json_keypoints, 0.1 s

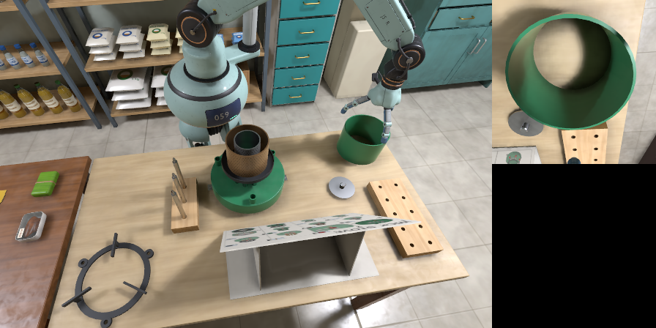R 434 401 144, 0 0 -100, 83 55 0, 142, tips 0 -98 136, 85 49 136, -85 49 136. Base. Camera 778 -304 766, -52 30 -80, 51 86 -1
{"arm": {"points": [434.2, 401.5, 264.1, 366.5, 356.2, 144.4, 501.6, 445.8, 143.8], "thumb": [0.0, -98.4, 135.9], "index": [85.2, 49.1, 136.0], "middle": [-85.4, 49.3, 135.7]}, "base": [0.0, 0.0, 0.000]}

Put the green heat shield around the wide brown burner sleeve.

{"arm": {"points": [436.3, 397.5, 245.3, 368.6, 352.2, 125.5, 503.6, 441.9, 125.0], "thumb": [0.0, -96.4, 136.9], "index": [82.2, 47.6, 138.0], "middle": [-82.4, 47.8, 137.7]}}
